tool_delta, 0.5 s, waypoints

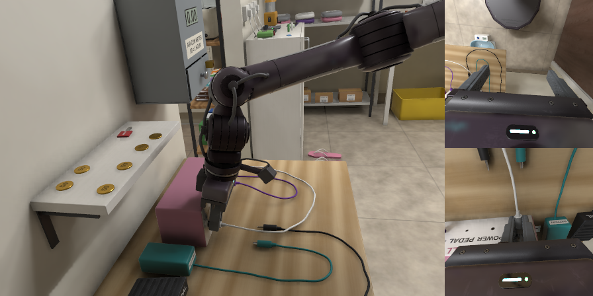R -57 442 565, -20 98 4, -22 0 -98, 12. L 223 127 229, 0 100 0, -21 0 -98, 110. Base. Camera 489, -4 44 90, 100 10 0

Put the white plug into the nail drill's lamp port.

R500501497500500500514 L501501500 B500500500
